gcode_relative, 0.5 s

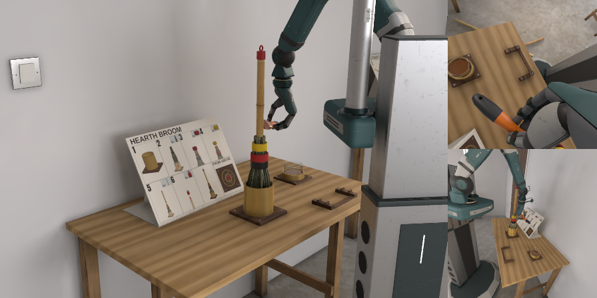R 378 298 282, 31 52 -80, -41 -69 -60, 11, tips 16 31 125, 21 57 125, 5 58 124. Base. Camera -1280 629 719, 95 -9 -30, -10 -100 0

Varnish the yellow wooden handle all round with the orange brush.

G91 G1 X20.3 Y3.6 Z97.2 A-7.9 B15.0 C12.0 S0.0
